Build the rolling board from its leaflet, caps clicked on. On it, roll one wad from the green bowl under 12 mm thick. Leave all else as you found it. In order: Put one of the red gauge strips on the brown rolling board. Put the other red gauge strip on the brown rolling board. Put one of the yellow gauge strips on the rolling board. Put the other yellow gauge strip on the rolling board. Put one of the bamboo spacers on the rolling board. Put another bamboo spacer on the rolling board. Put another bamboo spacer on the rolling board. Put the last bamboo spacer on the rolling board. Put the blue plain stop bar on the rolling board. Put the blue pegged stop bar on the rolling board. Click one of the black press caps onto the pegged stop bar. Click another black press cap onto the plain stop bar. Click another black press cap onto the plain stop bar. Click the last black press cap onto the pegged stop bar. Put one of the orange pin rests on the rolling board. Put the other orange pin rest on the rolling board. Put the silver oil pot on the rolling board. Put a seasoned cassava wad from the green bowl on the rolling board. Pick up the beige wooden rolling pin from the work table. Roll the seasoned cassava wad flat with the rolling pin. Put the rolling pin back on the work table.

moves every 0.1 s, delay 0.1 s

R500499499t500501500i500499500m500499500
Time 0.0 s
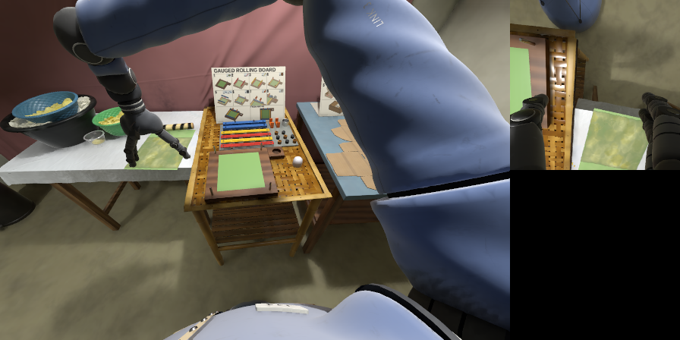C546 R413600365500600500401500485152t500408677i515590678m485590678e520485361

R500499499500487500500t500509500i500491500m500491500
R499499499500467500500t500512500i500488500m500488500
R499499499500463500500t500511499i500489499m500489499e496488492
R499499499500479500500t500508499i500490499m500490499
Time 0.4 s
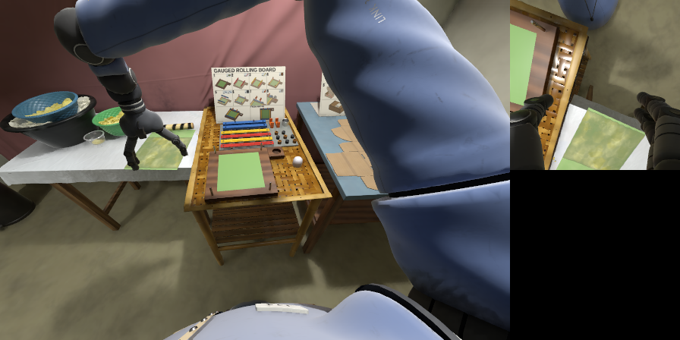C546 R413601365500600499413500451136t500420677i515578678m485578678e519482358

Rt500507500i500489500m500489500
R500499499t500506500i500488500m500488500
Rt500506500i500488500m500488500
Rt500507500i500488500m500488500
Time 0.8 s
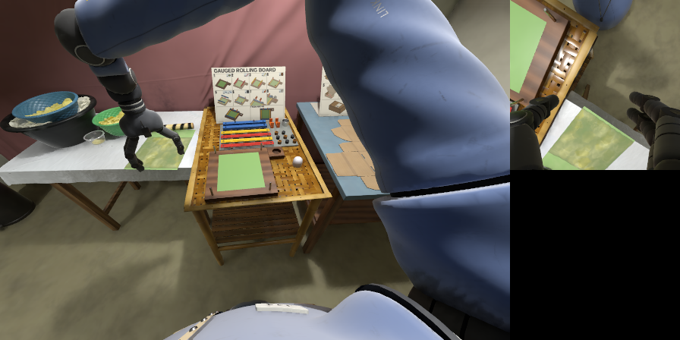C546 R414601365500600499416500446114t500428677i515564678m485564678e519481358

Rt500508500i500488500m500488500
R499498498t500508500i500488500m500488500
Rt500509500i500488500m500488500
Rt500509500i500488500m500488500
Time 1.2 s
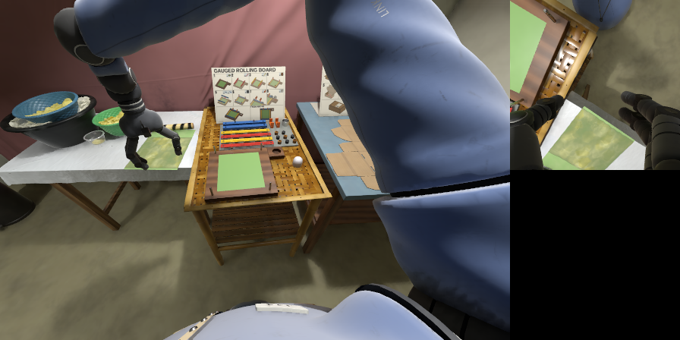C546 R413600365500600499415500447090t500438677i515550678m485550678e519481358

Rt500510500i500488500m500488500
Rt500510500i500488500m500488500
Rt500510500i500488500m500488500
Rt500512500i500488500m500488500
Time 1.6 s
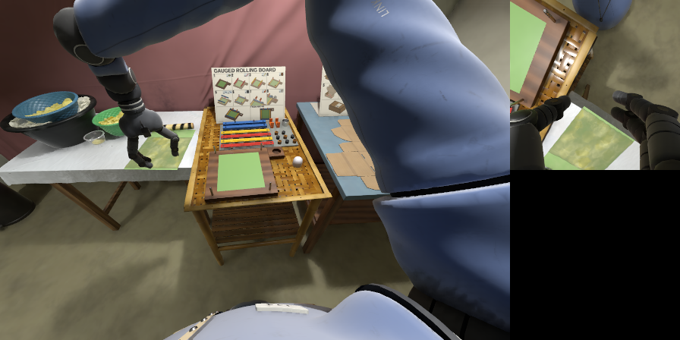C546 R413600365500600499415500447063t500450677i515535678m485535678e519481358

Rt500512500i500488500m500488500
Rt500512500i500488500m500488500
R499498499t500512500i500488500m500488500
R499495499t500512500i500495500m500495500e499498501
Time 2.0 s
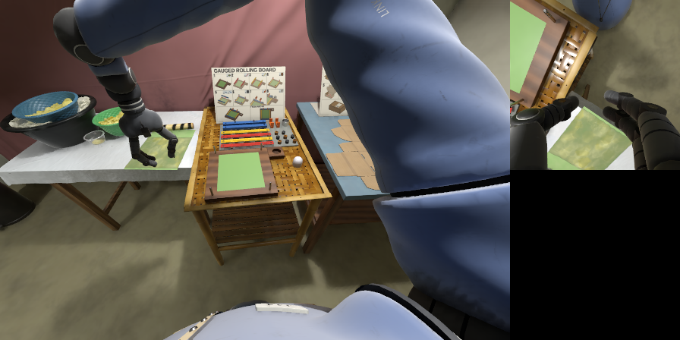C546 R413600365500600499415500447034t500465677i515521678m485521678e519481358

R500491499t500513500i500495500m500495500e499494501
R500488499t500513500e500491501
R500486498t500504499i500495499m500495499e499488501
R499482498t500501500i500499500m500499500e499485501
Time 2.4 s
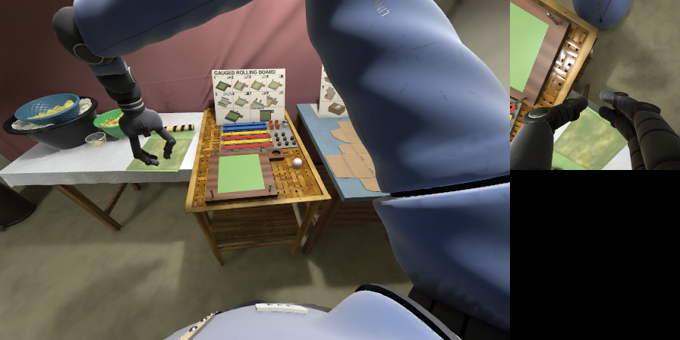C546 R413600365500600499415500447015t500479677i515516678m485516678e519481358

R499479499t500504499i500498499m500498499e499482501
R499477499t500513496i500493497m500493497e499480500
R500473499t500503500i500501500m500501500e500478500
R500473499t500503499i500498499m500498499e500479500
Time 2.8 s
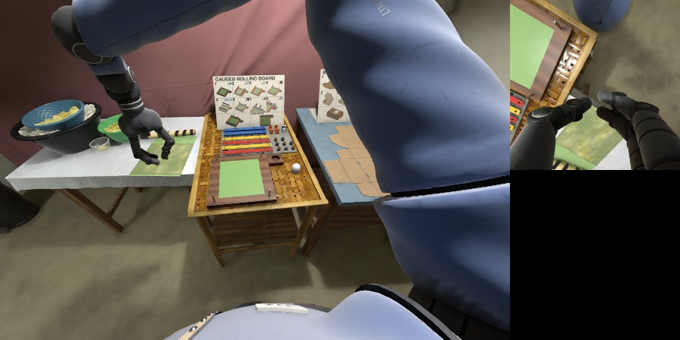C546 R413599365500600499415500447003t500486674i515512676m485512676e519481358

R500477499t500496502i500505502m500505502e500481501
R499479499e499481501
R499477499e499479500
R499478499e499480501
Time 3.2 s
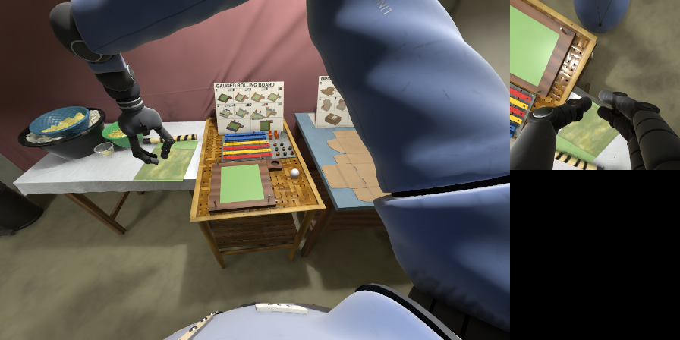C546 R413598365500600499415500447011t500483676i515516678m485516678e519480357

R500477499e499480501
R500476499e500480501
R500478499e500481501
R499480499e499482501
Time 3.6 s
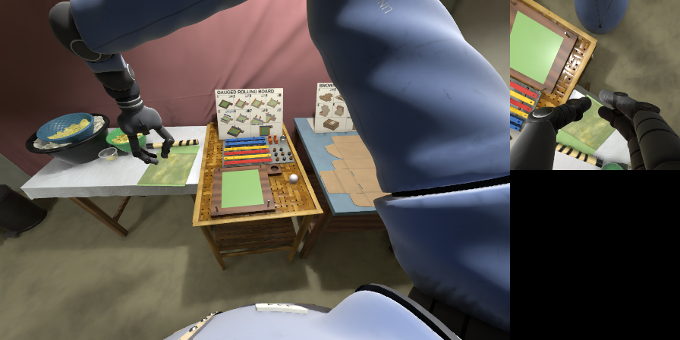C546 R413598365500600499415500447012t500483676i515517678m485517678e519481357

R499479499e499482501
R499478498e499481501
R500477498e499480501
R500478499e499480501
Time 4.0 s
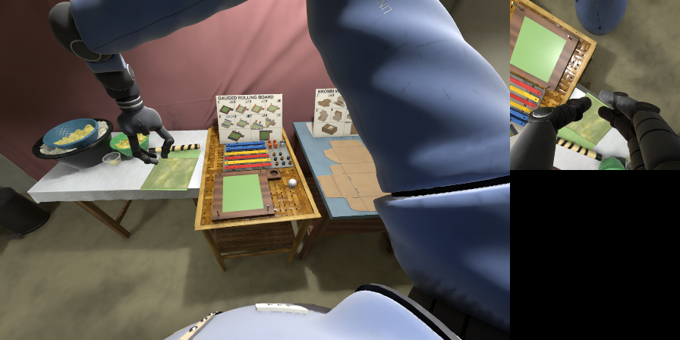C546 R413598365500600499415500447012t500483676i515517678m485517678e519480357

R499477499e499480501
R499477499e499481501
R499479499e499482501
R500480499e499482501
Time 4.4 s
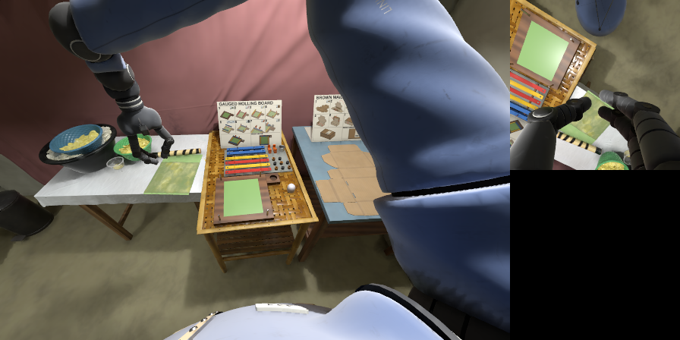C546 R413598365500600499415500447012t500483676i515517678m485517678e519480357

R500478498e500481501
R500477498e500481501
R499479499e499482501
R499479499e499481501
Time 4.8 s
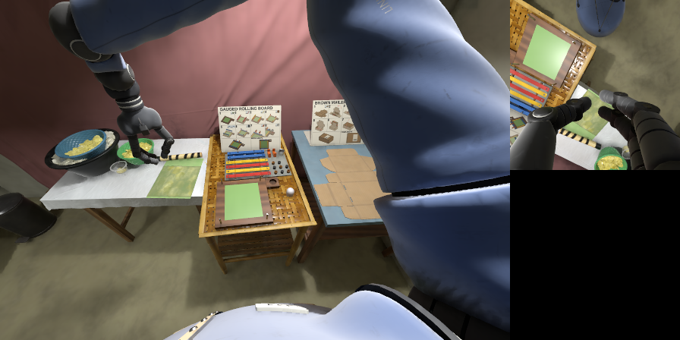C546 R413598365500600499415500447012t500483676i515517678m485517678e519480357

R499477499e499480501
R499476499e499480501
R500477498e499481501
R500479498e499481501
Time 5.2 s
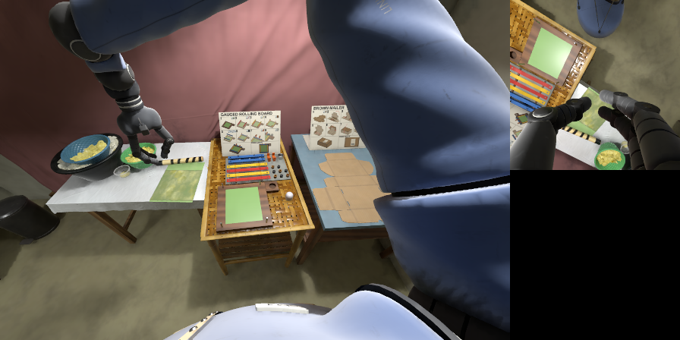C546 R413598365500600499415500447012t500483676i515517678m485517678e519480357

R499477499e499480501
R499477499e499480501
R499478498e499480501
R500477498e499480501
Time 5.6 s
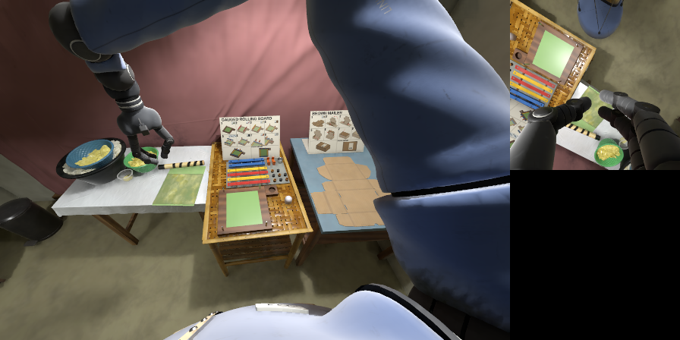C546 R413599365500600499415500447012t500483676i515517678m485517678e519480357

R500477499e499480501
R499478499e499480501
R499478499e499480501
R499479498e499481501
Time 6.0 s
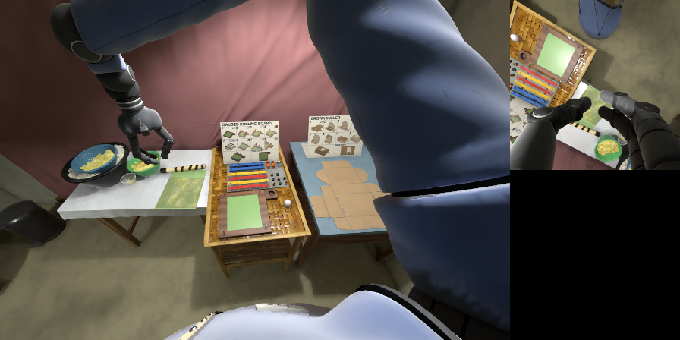C546 R413599365500600499415500447012t500483676i515517678m485517678e519480357

R500482498e499483502
R500485498e499486502
R499488499e499491502
R499492499e499495501
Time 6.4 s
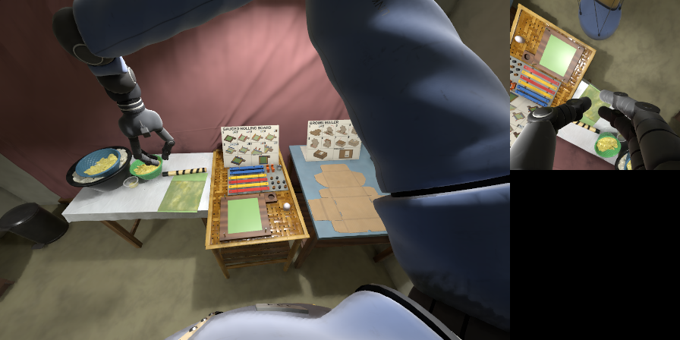C546 R413600365500600499415500447012t500483676i515517678m485517678e519481358

Re499498501
hold
hold
hold
B504500499
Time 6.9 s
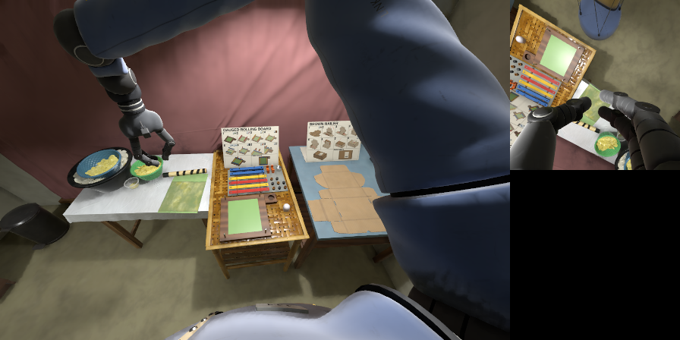C546 R413601365500600499415500447012t500483676i515517678m485517678e519481358

B514498496
B524497492
R500501503500500500500 B529496490
B529496491
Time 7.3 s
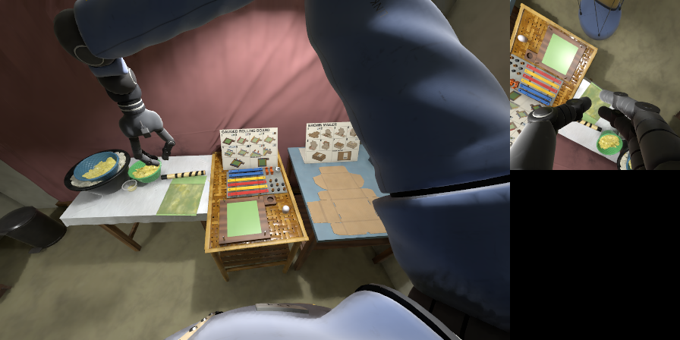C546 R413600366500600500415500447012t500483676i515517678m485517678e519482361

B525497493
B515499495
hold
hold
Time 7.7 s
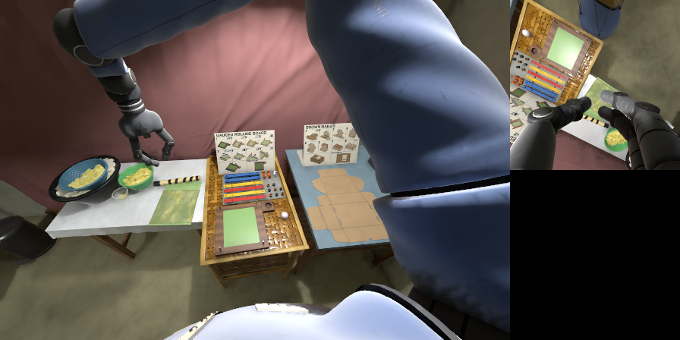C546 R413601363500600499415499447012t500483676i515517678m485517678e519481355

hold
hold
hold
hold
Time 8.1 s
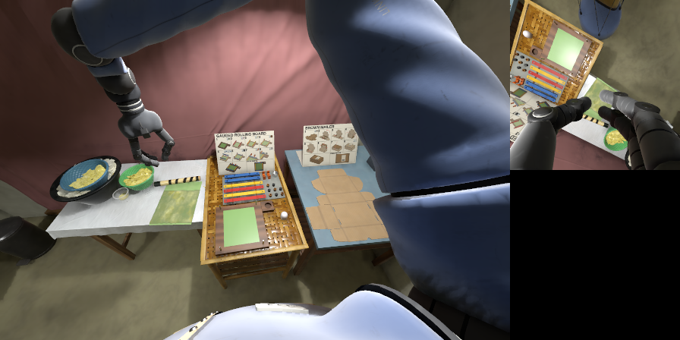C546 R413600365500600500415500447012t500483676i515517678m485517678e519481358

hold
hold
R501500497500499500500
R509509500500496500500
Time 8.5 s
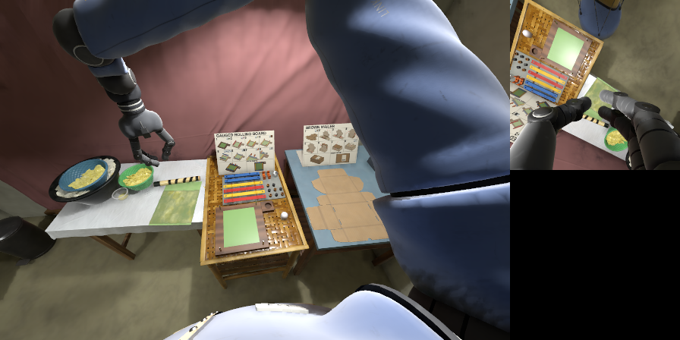C546 R413601364500600499416500447012t500483676i515517678m485517678e519481357

R518520503500491500500
R527530505500487500500
R533535507500485500500
R536536506500484500500e525512512
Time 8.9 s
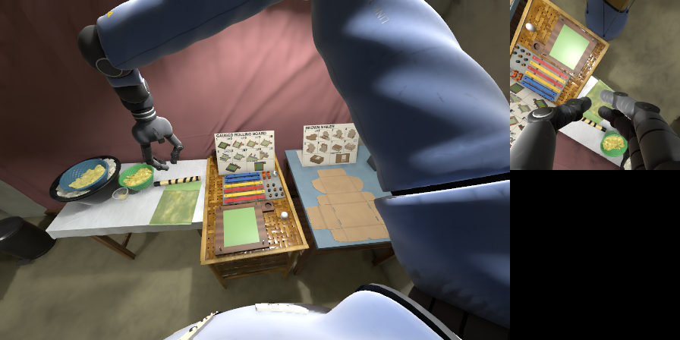C546 R422611366500600499424500435012t500483676i515517678m485517678e527486363

R536537505501483500500e524512511
R535537504501483500500e523514512
R535537505500484500500e523516512
R535537505500484500500e522516511
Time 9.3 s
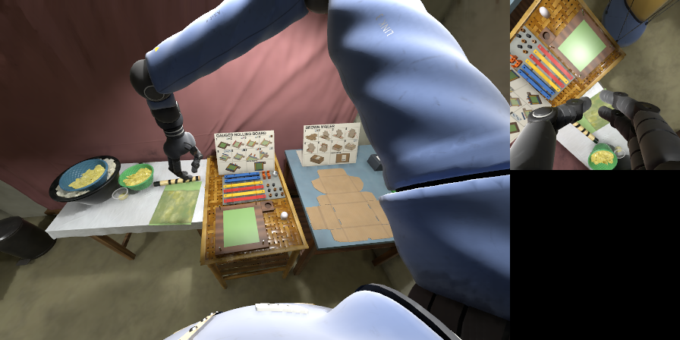C546 R438627369500600500443500418012t500483676i515517678m485517678e537491367

R535538506500483500500e522517510
R535537506500483500500
R535537505500483500500
R535537506501484500500
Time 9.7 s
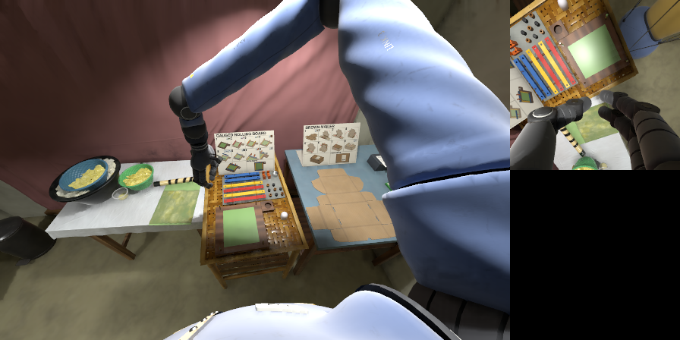C546 R453644372500600499465499406012t500483676i515517678m485517678e546498371

R535537506501484500500e519517508
R534537505501483500500e517516507
R534536505501483500500e525528510
R535537505500484500500e537543513
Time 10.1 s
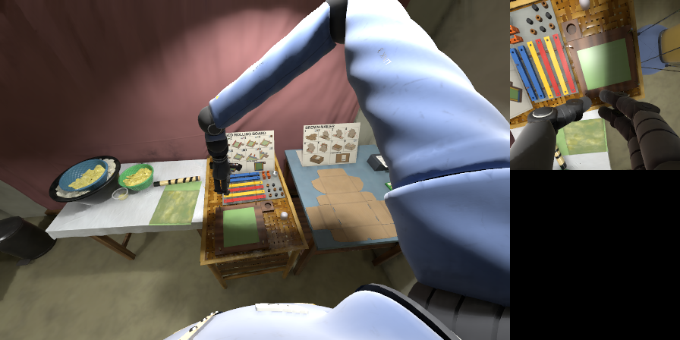C546 R467659374500600500487500401012t500483676i515517678m485517678e552503373

R535538505500485500500e542552513
R529540505501487500500e533549510
R521540503501490500500e527553508
R511534500500494499500e521552506
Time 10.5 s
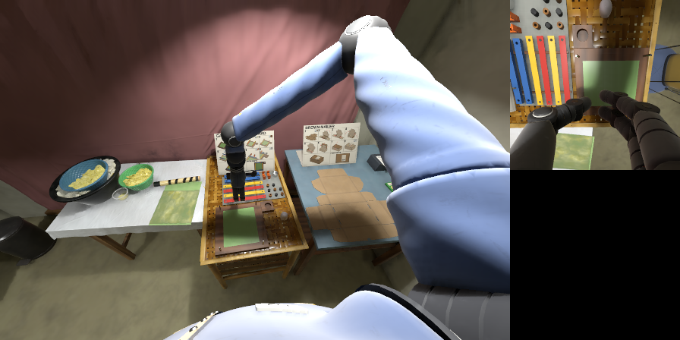C546 R482678377499600500511500401012t500483676i515517678m485517678e570528378

R504526499e514544504
R500514499e507526502
R499503499501500500500e504510500
hold
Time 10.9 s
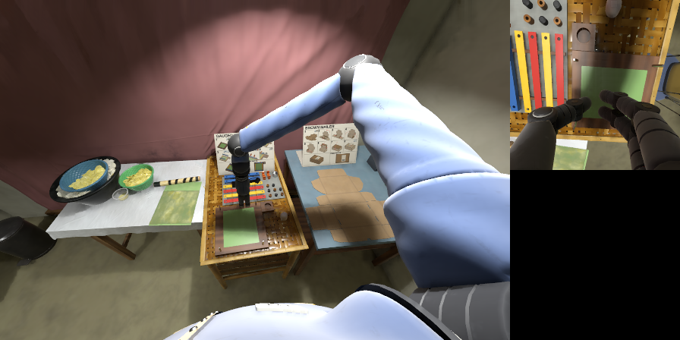C546 R484689377500600499515499401012t500483676i515517678m485517678e574541379

hold
R499497500
hold
hold
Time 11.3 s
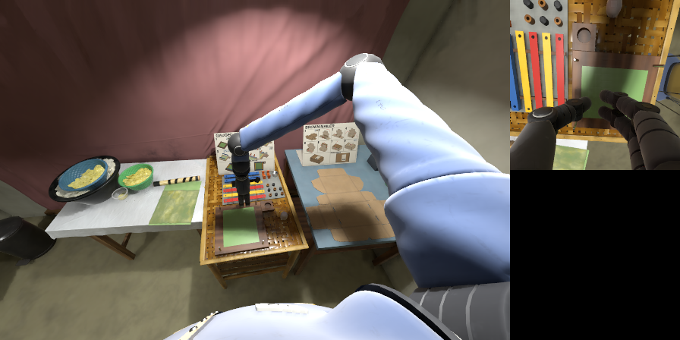C546 R484687377500600500515500401012t500483676i515517678m485517678e574539379

R498500500
hold
R499499499
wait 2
R499498509
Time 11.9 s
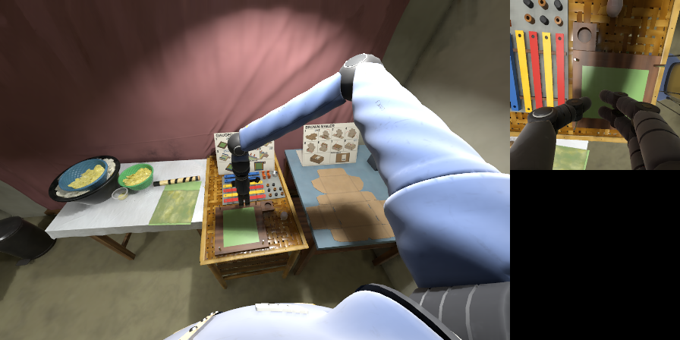C546 R484687377500600500515500401012t500483676i515517678m485517678e574539379

R498498520
R497499532
R497500541501501500500e495501501
R498501545e494501501
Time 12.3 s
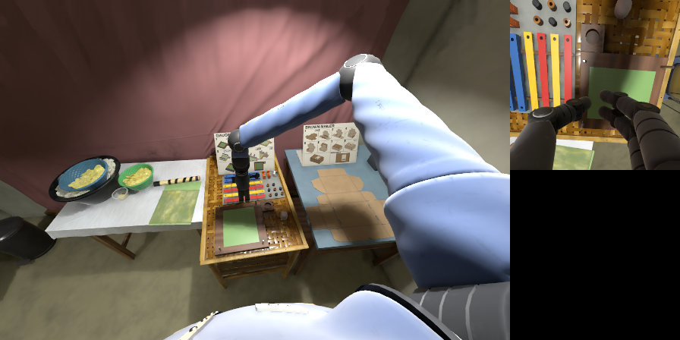C546 R484687388500600499515499401012t500483676i515517678m485517678e572539380

R498505542e492505501
R499516531
R498524520
R498528508
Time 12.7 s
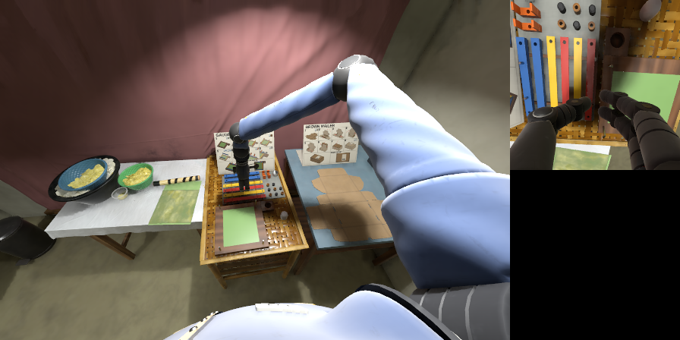C546 R483692404500600500514500401012t500483676i515517678m485517678e569543380

R499529501
R500529499
R500529499
R499526498e492519500
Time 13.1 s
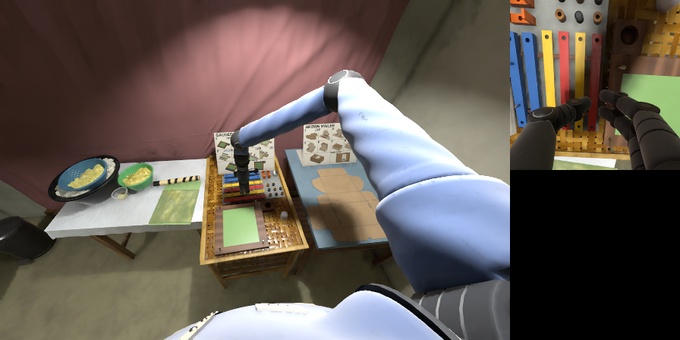C546 R483705406500600500514500401012t500483676i515517678m485517678e566553381

R499521498
R499510499
hold
hold
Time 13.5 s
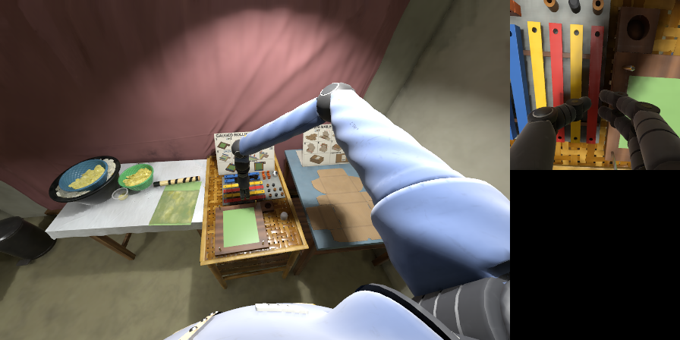C546 R483714405500600500514500401012t500483676i515517678m485517678e564558380

hold
hold
R499499499
R499502499
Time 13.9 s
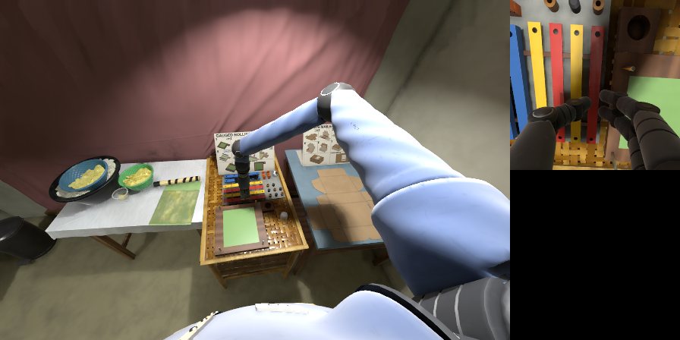C546 R483714406500600500514500401012t500483676i515517678m485517678e564558381

R499508499
R499513499
R499516498
R500514498e502523498
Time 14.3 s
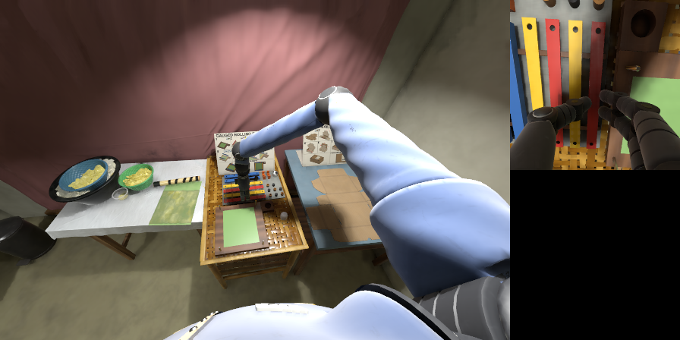C546 R483719406500600500514500401012t500483676i515517678m485517678e563562380

R500510499e504523498
R500505499500501500500e504516498
hold
R499499499
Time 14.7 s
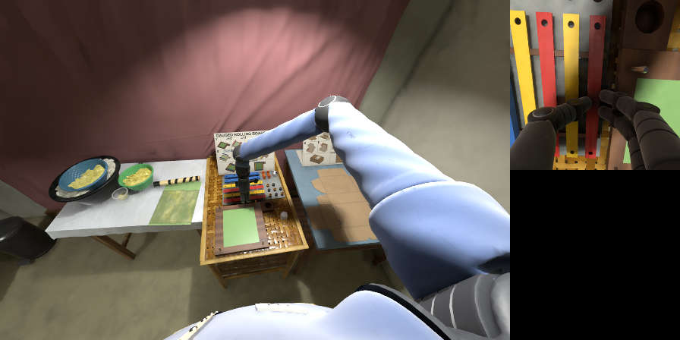C546 R483722406500600500513500401012t500483676i515517678m485517678e565568379

hold
Rt500504500i500495500m500495500
hold
Rt500504500i500495500m500495500
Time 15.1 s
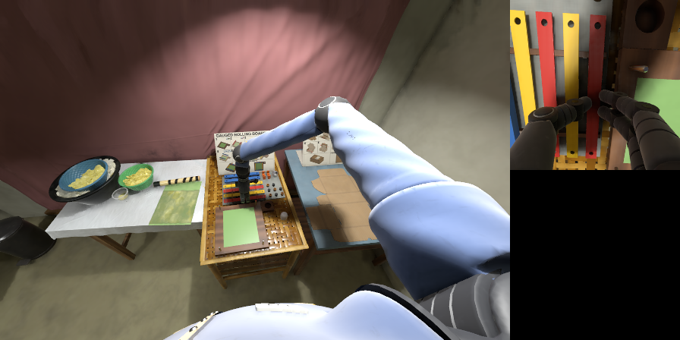C546 R483722406500600500513500401007t500485676i515514678m485514678e565568380

Rt500504501i500494500m500494500
Rt500504501i500494500m500494500
Rt500501499i500499499m500498499
Rt500504497i500497498m500497498
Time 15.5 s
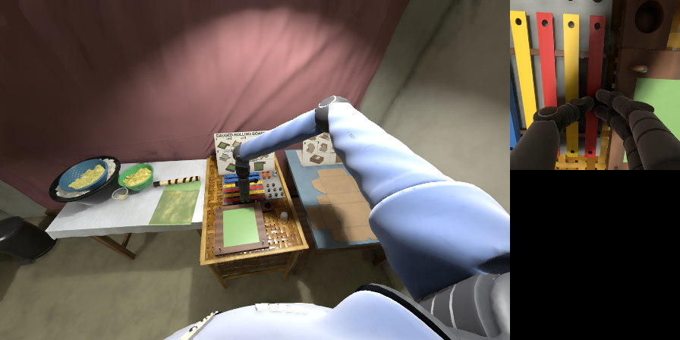C546 R483722406500600500513500401002t500487678i515511679m485511679e565568380

hold
R499496499
R499490499
R499478499
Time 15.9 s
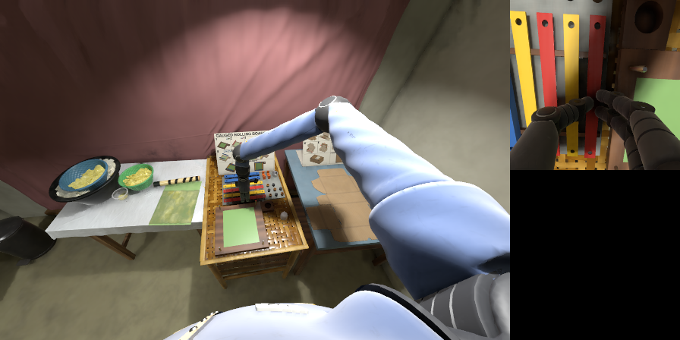C546 R483721406500600500513500401002t500486677i515511678m485511678e565567380

R499466498
R497462495500503500500
R492466488499510499500
R488477483499515499500
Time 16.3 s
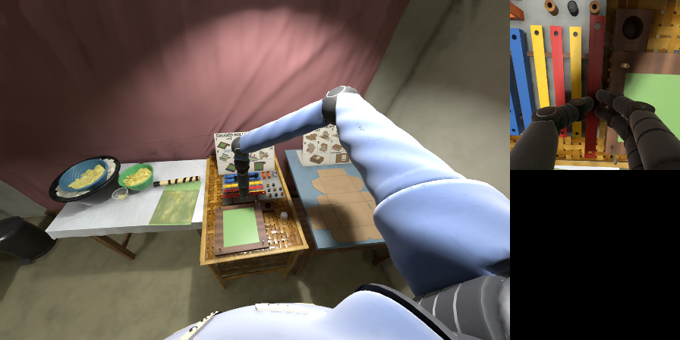C546 R482707404500600500507500400002t500486677i515511678m485511678e569559380

R486489480500517500500e497501500
R486497478500518500500
R485498479500519500500
R485499478499519500500
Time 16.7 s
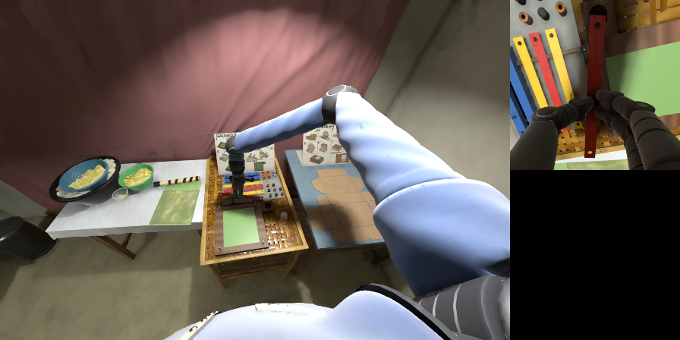C546 R476704395500600500480500402002t500486677i515511678m485511678e567561380

R486499479499518500500
R486499479500518500500
R486499478500518499500
R485499479500518500500
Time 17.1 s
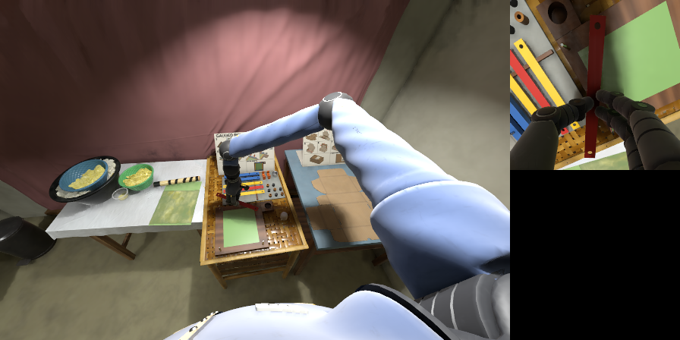C546 R470704386500600500454500411002t500486677i515511678m485511678e565566380

R486499479500518500500
R486499478500518500500e492511499
R486499479500518500500e489510499
R486499479500519500500e489510499
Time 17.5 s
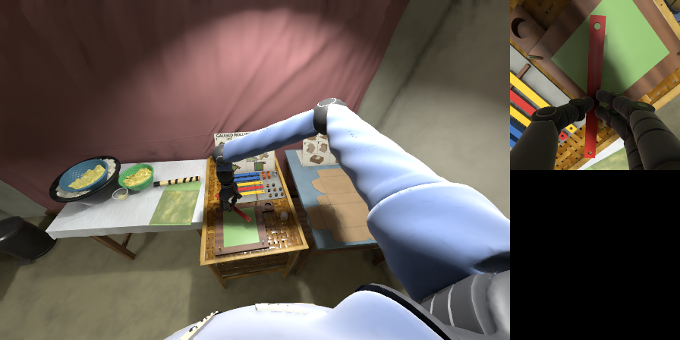C546 R464704378500600500432500427002t500486677i515511678m485511678e561570380

R485499478500518500500
R485499478500518500500
R486499479500518500500
R486499479500518500500
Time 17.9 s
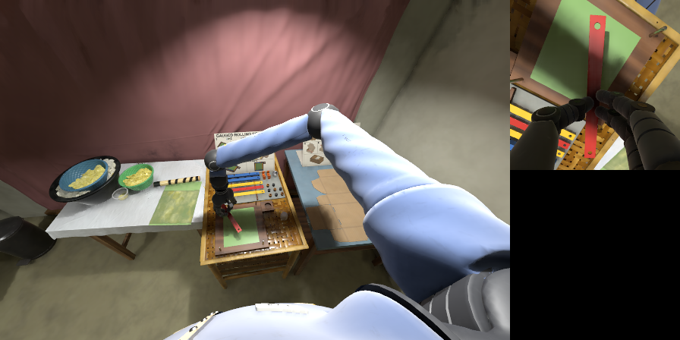C546 R458704369500600500414500449002t500486677i515511678m485511678e557575379

R486499479500518500500
R486500478500519500500
R485499479500519500500e485504499
R487503481500516500500e480496500
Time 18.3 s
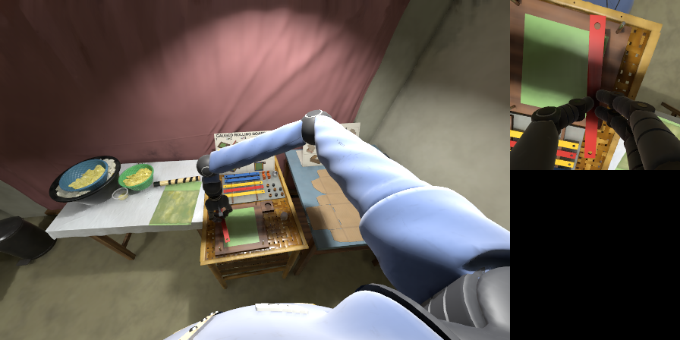C546 R452704360500600500403500475002t500486677i515511678m485511678e551579378

R490509485500511500500e483496500
R495510491500507500500
hold
R500500499
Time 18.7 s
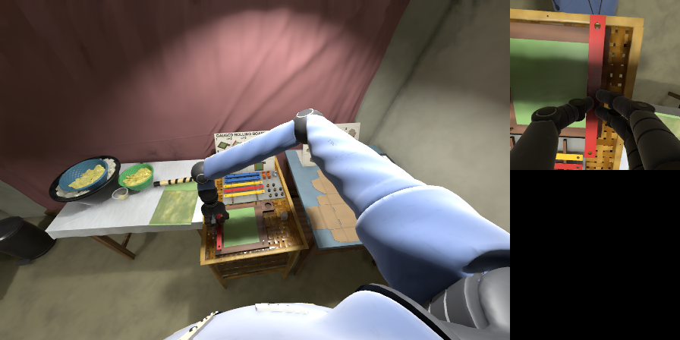C546 R450707357500600500401500486002t500486677i515511678m485511678e547578378

hold
hold
R499502499
R499506498499500499500
